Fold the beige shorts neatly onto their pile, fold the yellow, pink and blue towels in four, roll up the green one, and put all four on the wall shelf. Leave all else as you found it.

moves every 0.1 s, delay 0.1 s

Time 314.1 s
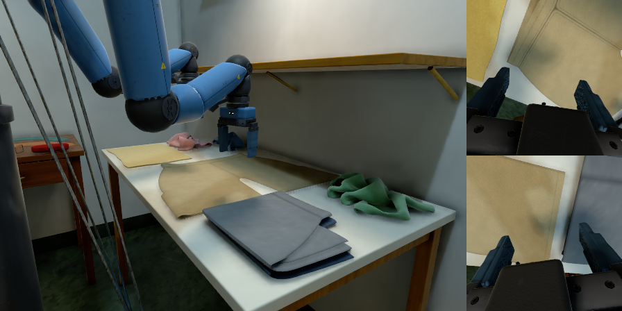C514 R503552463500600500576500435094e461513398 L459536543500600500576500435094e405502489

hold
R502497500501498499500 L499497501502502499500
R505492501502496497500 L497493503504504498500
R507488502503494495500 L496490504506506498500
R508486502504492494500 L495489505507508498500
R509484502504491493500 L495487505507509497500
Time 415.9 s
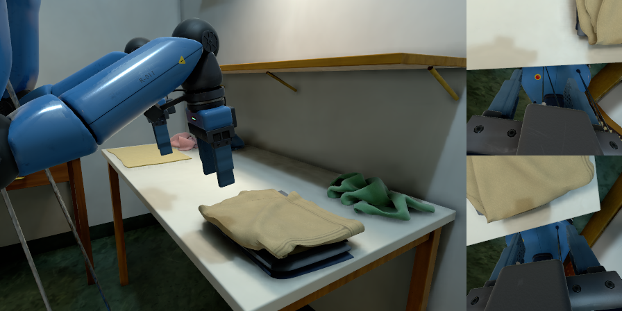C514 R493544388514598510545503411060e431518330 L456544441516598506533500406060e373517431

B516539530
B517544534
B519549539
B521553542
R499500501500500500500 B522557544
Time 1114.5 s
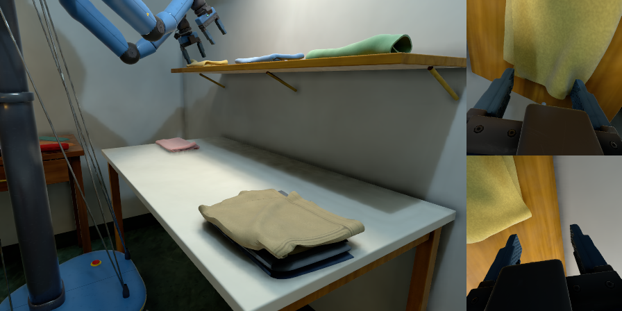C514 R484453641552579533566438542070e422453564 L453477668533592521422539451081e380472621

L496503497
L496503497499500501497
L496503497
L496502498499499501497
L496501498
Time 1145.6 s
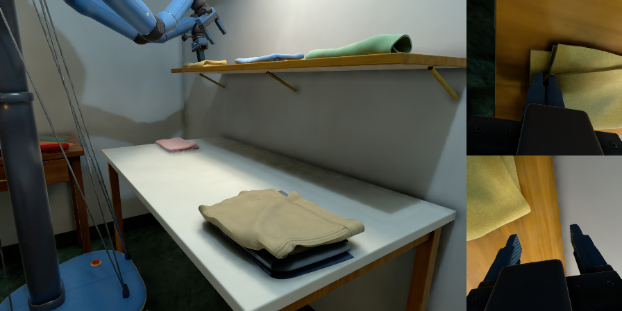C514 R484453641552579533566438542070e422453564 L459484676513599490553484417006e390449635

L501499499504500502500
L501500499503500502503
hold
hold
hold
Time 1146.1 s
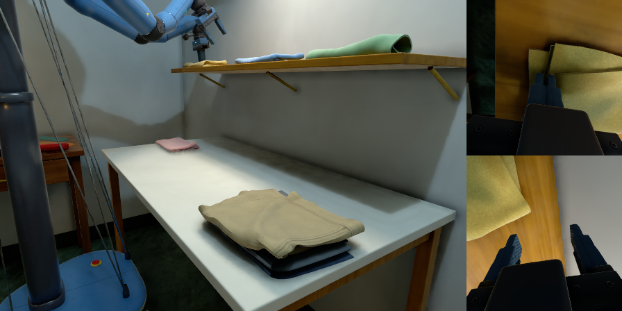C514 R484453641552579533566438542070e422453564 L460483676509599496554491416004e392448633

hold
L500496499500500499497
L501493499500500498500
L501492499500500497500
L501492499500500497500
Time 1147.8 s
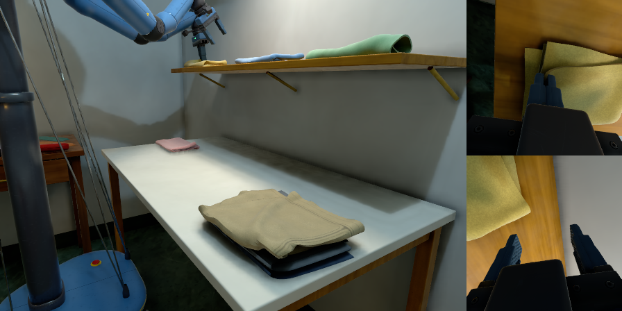C514 R484453641552579533566438542070e422453564 L461477675516599495553487416004e392448634

L506496502500500498500
L506498502
L506499503
L507500503
L507502503
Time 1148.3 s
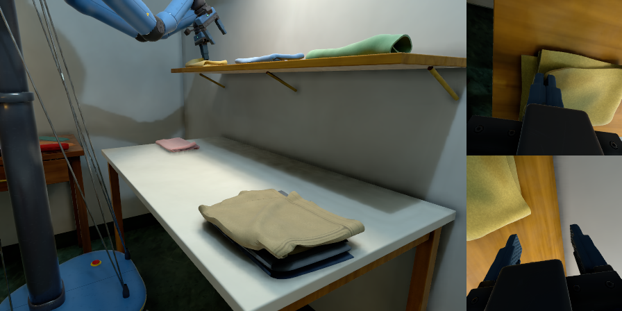C514 R484453641552579533566438542070e422453564 L465475676519598495553486416004e393445635

L507502503
L507503504
L507504504
L505502503
hold
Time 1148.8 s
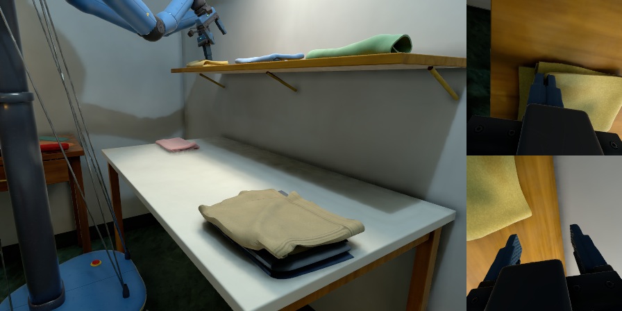C514 R484453641552579533566438542070e422453564 L468477678518598495553486416004e395440636

hold
hold
hold
L498503500
L497506501
L497506502
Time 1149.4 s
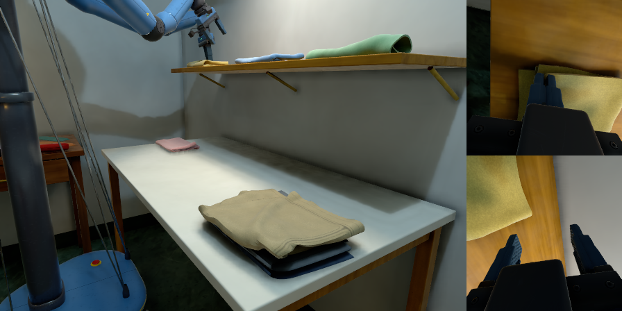C514 R484453641552579533566438542070e422453564 L469478679519598495553486416004e395439636

L498505501499500501500
L498505501
L499503501500501501500
L499502500
L499501500500500501500
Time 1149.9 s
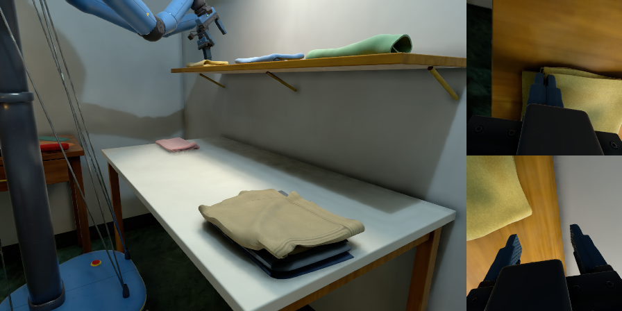C514 R484453641552579533566438542070e422453564 L468481680517598494553486416004e395439636

hold
L499500500500500500510
L499499501500500500509
L498499502499500500516
L498499503
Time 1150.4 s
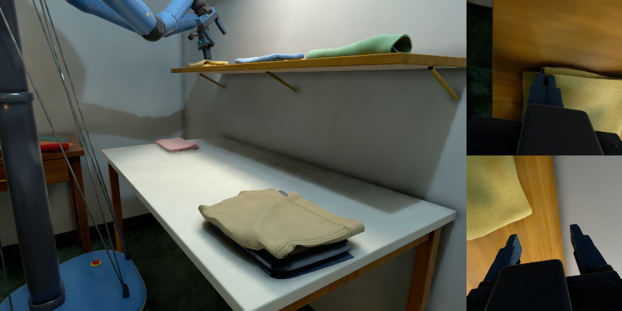C514 R484453641552579533566438542070e422453564 L468481680516598495553487416004e395439636

L497500504500500500514
L497499504
L497499504500500500508
L497499504
L497499504500500499504
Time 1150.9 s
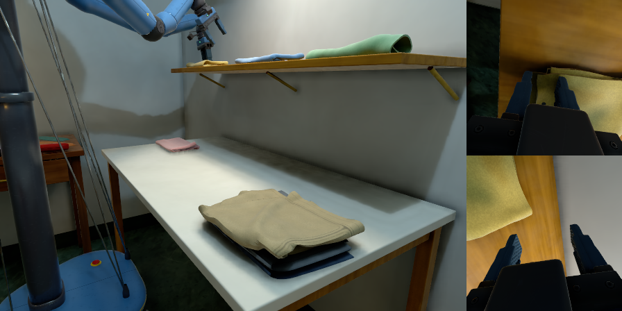C514 R484453641552579533566438542070e422453564 L466481682516598494553486416036e394438638

L497498503501500497500
L497496502502499495504
L497492501503499494500
L495490500503499494504
L494488498502499494500
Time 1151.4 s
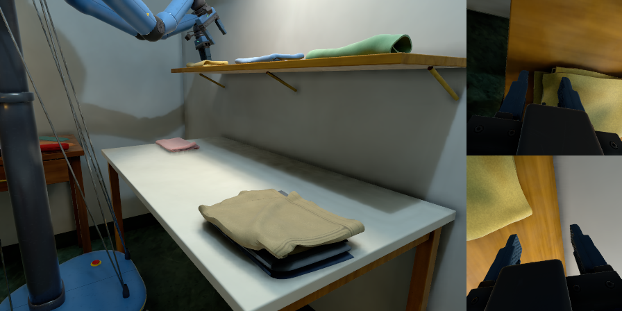C514 R484453641552579533566438542070e422453564 L465480684522598496553485416044e391444638

L494488497502499494504
L494488497504501495500
L493488497506504495503
L493488497509508495500
L493488497512511496504
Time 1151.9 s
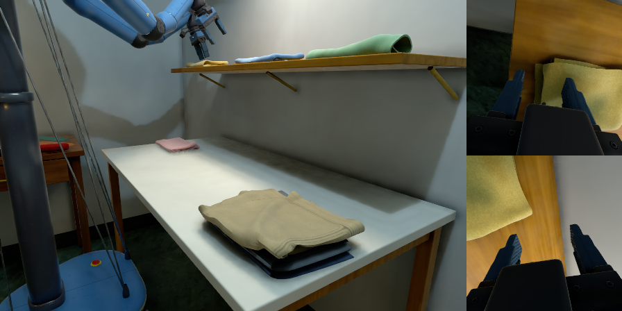C514 R484453641552579533566438542070e422453564 L462473682533594503550485414055e387454635

L492488495513513496500
L491487494513513496504
L490487494513513496500
L489486494513513496503
L488486493513512496500
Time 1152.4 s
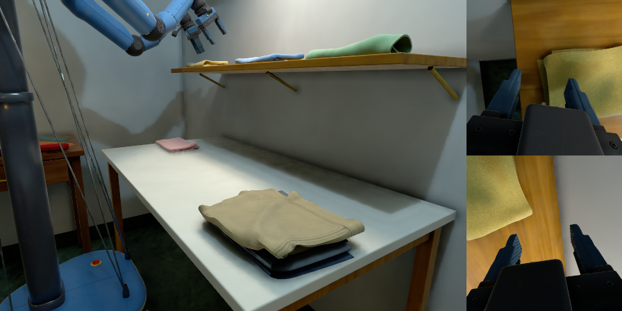C514 R484453641552579533566438542070e422453564 L457466680544589516528504404063e382463631

L488486493512512496504
L487485492513513496500
L487486492512512496500
L492491494507507498500
hold
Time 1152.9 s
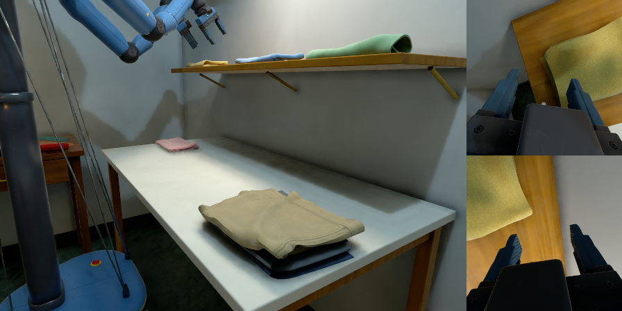C514 R484453641552579533566438542070e422453564 L450458676555579525506526404070e376471627

hold
hold
hold
hold
B497501500
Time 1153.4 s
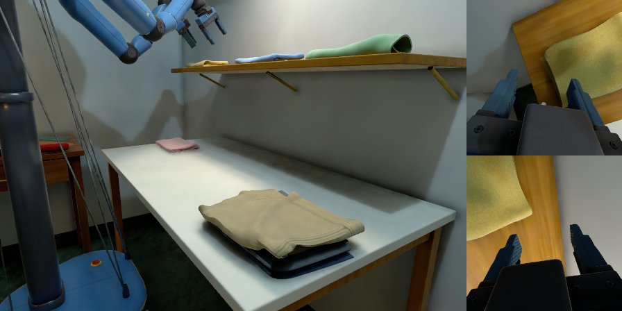C514 R484453641552579533566438542070e422453564 L450457676556579526504528404070e376471627

B488504500
B475508500
B464512500
B455516500
B448518500
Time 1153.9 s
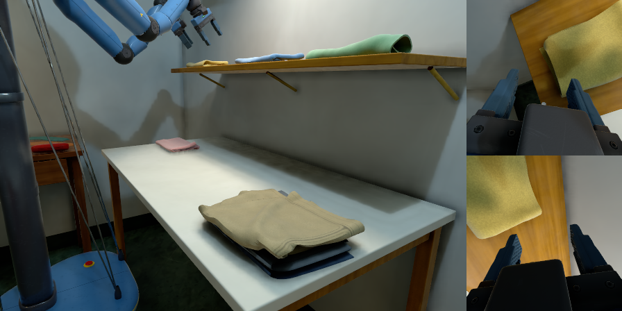C514 R476455639552579533567439542070e412453561 L442458674555579525504528404070e366471625

B445519500
B446518500
B450517500
B458514500
B468511499
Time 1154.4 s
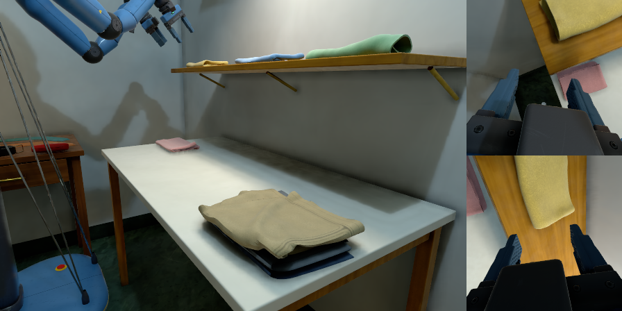C514 R443453631553578533566438542070e382453554 L409457666556579526504528404070e337471618

B479507500
hold
hold
hold
hold
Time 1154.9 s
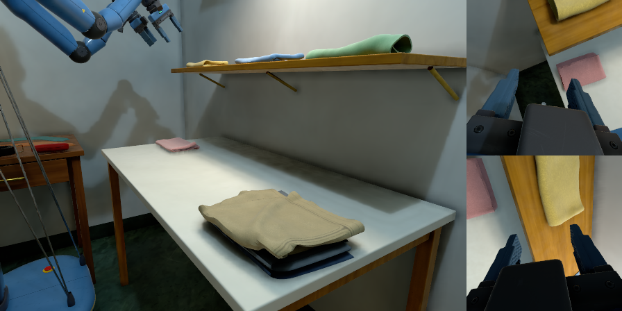C514 R433453629553578533566438542070e372453552 L399457663556578526504528404070e327471615

hold
hold
hold
hold
hold
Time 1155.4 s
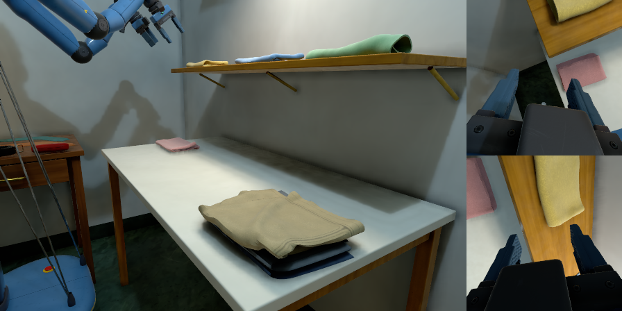C514 R434453629552579533566438542070e372453552 L400457664556579526504528404070e327471615

hold
R498508496499500502500 L502505498501503503503
R492514492498500503504 L500510494502506505504
R489517489498500503500 L498513492503508506500
R487519488498500504506 L498514491504509507503
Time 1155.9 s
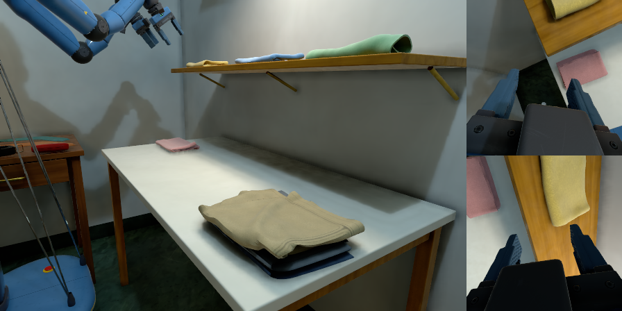C514 R433457627550580532568440543070e372455551 L401460663554581524499529404073e327472614

R487523487497500505500 L499516491504510508500
R488525488497500505509 L500519491504511508503
R489527488496500505500 L500523491504511509500
R490529488496500506503 L500525491505512510504
R490531489496500506500 L499525491505513510500
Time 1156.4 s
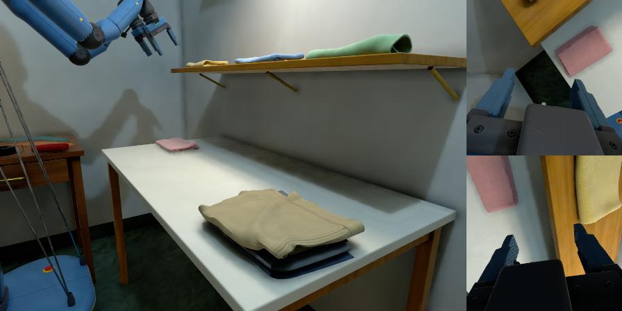C514 R426469621543586527572449546080e369463546 L400470658546586521476535409079e326474611

R491531490496500506503 L498527491505513510500
R492532492496500506500 L498529491504513510500
R494533494496500507500 L499530491503513509505
R495534495496500507500 L498531492501512509500
R496533495496500506503 L498532492500511509500
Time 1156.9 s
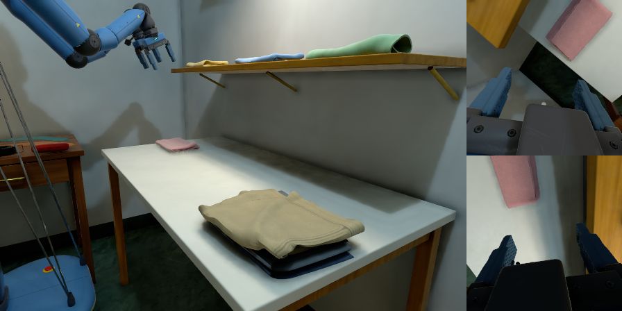C514 R422485616534592521577460549086e368469541 L399483653535592519450535421088e325477606

R496532495496500506500 L499532492500511508500
R497531496496500506500 L498533492499511508503
R497529497497500506500 L498531493499510507500
R497528497497500506504 L498530494500510506500
R498526497497500505500 L498528495500509506500
